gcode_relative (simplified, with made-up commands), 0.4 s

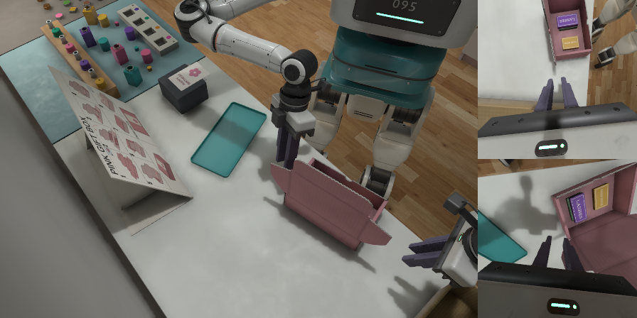R 435 -154 120, 31 4 -95, 67 70 24, 30. L 579 169 157, -12 -32 -94, -96 27 3, 21. Base. Camera 932 -30 910, -49 -25 -84, -39 92 -5

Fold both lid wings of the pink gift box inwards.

T1 G91 G1 X14.1 Y-50.5 Z18.5 A13.3 B13.9 C-26.9 S22.2
T2 G91 G1 X-3.0 Y-9.5 Z-0.3
